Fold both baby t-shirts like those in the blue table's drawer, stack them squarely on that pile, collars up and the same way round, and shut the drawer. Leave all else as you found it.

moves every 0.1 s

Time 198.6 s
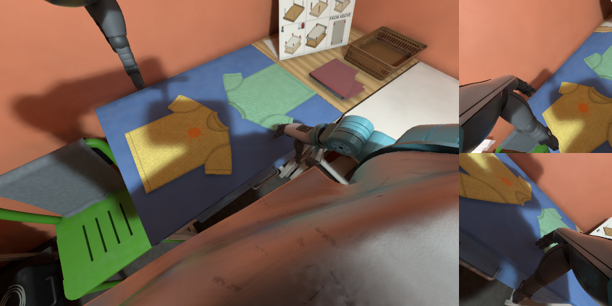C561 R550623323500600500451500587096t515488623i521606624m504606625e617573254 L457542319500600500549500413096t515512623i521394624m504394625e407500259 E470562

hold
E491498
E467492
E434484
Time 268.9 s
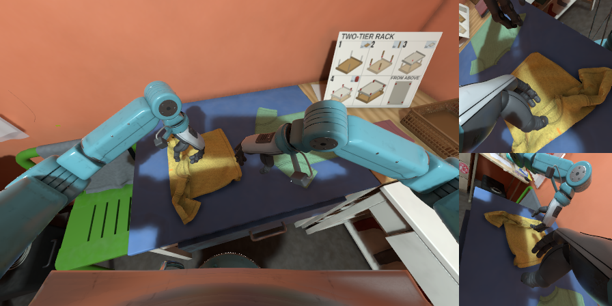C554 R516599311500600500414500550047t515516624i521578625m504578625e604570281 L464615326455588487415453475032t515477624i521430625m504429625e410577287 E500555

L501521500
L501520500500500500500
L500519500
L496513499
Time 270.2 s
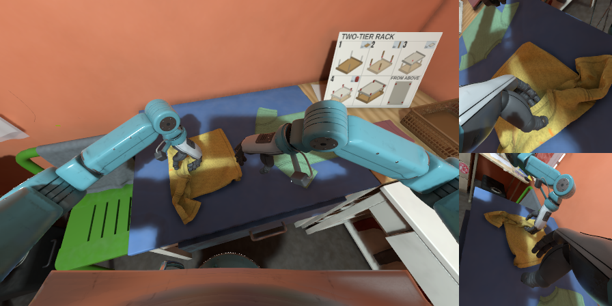C554 R516599311500600500414500550047t515516624i521578625m504578625e604570281 L460625325455588486415453475032t515477624i521430625m504429625e407580283 E500555

L494501499t500499500i500501500m500500501
L495501499t500493499i500505499m500503500
Lt500500501i500500501m500502500
L500501500t500498500i500501500
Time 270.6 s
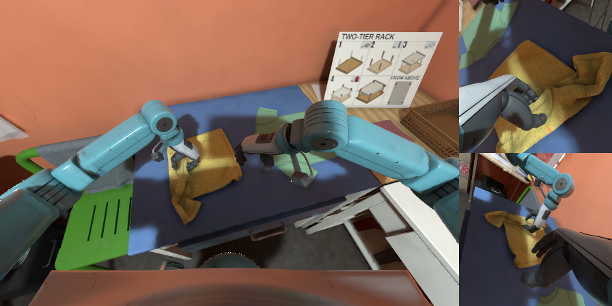C554 R516599311500600500414500550047t515516624i521578625m504578625e604570281 L458625325455588487415453475023t515471624i521434625m504432625e405580282 E500555

L500502500t501488497i499508498m500505498
Lt500497500i500504500m500505500
L501502500i500502501
Lt499502502i500501501m500503501
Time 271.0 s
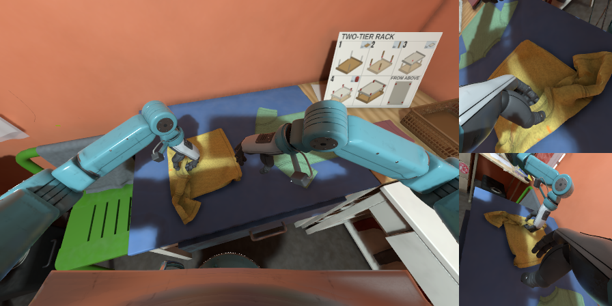C554 R516599311500600500414500550047t515516624i521578625m504578625e604570281 L458626325455588487415453475015t515467624i521437625m504436625e406580282 E500555

Lt500499501i500504500m500504500
Lt500496500i500505500m500505500
Lt500495500i500505500m500505500
Lt500495500i500505500m500505500
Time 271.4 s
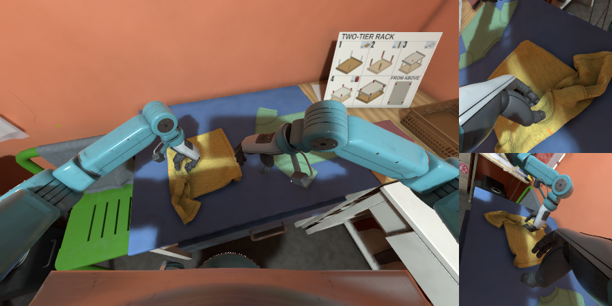C554 R516599311500600500414500550047t515516624i521578625m504578625e604570281 L458626325455588486415453475007t515464624i521442626m504442625e406581282 E500555

Lt500496500i500505500m500505500
Lt500495500i500506500m500505500
Lt500495500i500506500m500505500
Lt500494500i500507499m500506500
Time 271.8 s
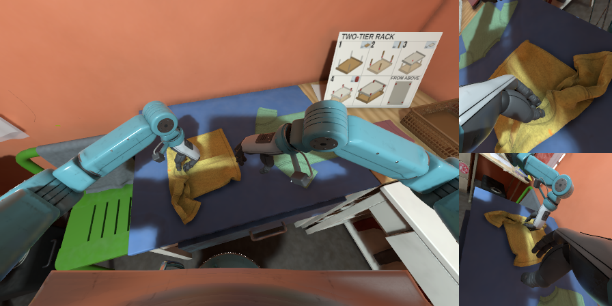C554 R516599311500600500414500550047t515516624i521578625m504578625e604570281 L458626325455588486415453475000t515461625i521446627m504447626e406581282 E500555

Lt500492499i500507498m500506499
Lt500488496i499510497m500504498
Lt502474489i498519492m501508495
Lt504463481i496526487m501511493
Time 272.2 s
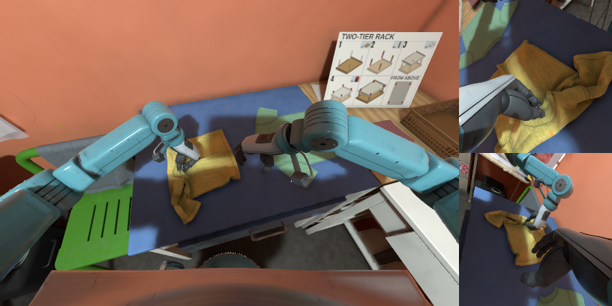C554 R516599311500600500414500550047t515516624i521578625m504578625e604570281 L458626325455588487415453475000t515461626i520448626m504450625e406581282 E500555

Lt505461480i497528486m501512493
hold
hold
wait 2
L497493499501500496500
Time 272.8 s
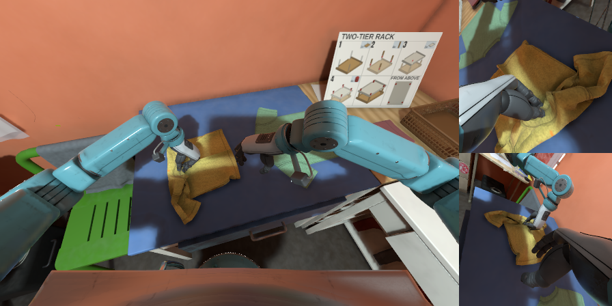C554 R516599311500600500414500550047t515516624i521578625m504578625e604570281 L458626325455588487415453475000t515461626i522449626m504453624e406581282 E500555

L494486498502500493500
L492483498503500491500
L493485498503500491500
L496490499
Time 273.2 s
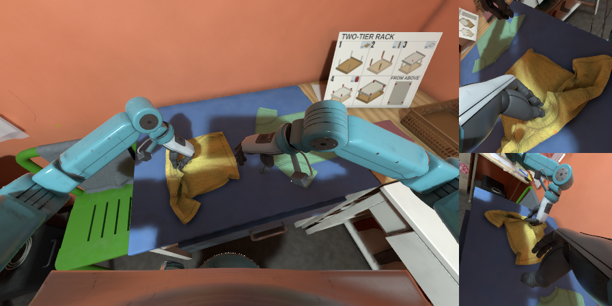C554 R516599311500600500414500550047t515516624i521578625m504578625e604570281 L456620324466593490411464473000t515461626i522449626m504453624e399579278 E500555

L498496500500500498500
hold
hold
hold
hold
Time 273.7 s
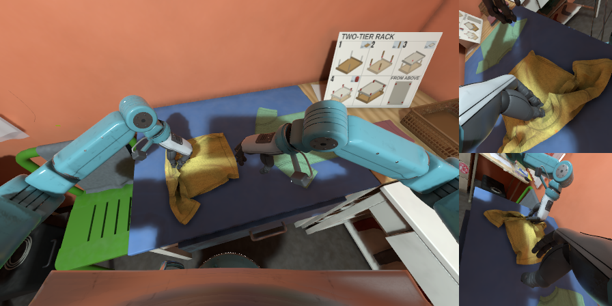C554 R516599311500600500414500550047t515516624i521578625m504578625e604570281 L456619324467594490410466473000t515461626i522449626m504453624e398579278 E500555

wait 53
Lt504465482i496524488m501507495
Lt502481491i498511494m500499498
Lt500500498i499494500m500490501
Lt499507499i499491499m500488501
